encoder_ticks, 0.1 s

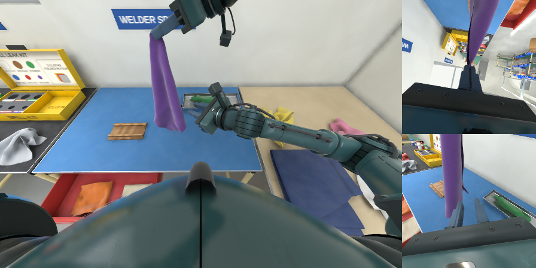R joints 55 37 -72 127 17 -51 32, 461 22 1024, 67 64 -37, 74 -59 31, 25. L joints 138 -14 -133 68 110 -115 -53, 482 98 1238, 16 87 -47, -98 18 -1, 2. Torso joints 414. Base. Head 0 52. Camera 105 0 1335, 62 0 -78, 0 -100 0
2673,2473,1229,3492,2240,1470,2411,25,3619,1891,534,2826,3299,740,1446,2,414,0,0,2048,2047,2636

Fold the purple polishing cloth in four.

2686,2470,1222,3472,2262,1495,2393,25,3618,1891,534,2826,3299,740,1446,3,414,0,0,2048,2048,2636
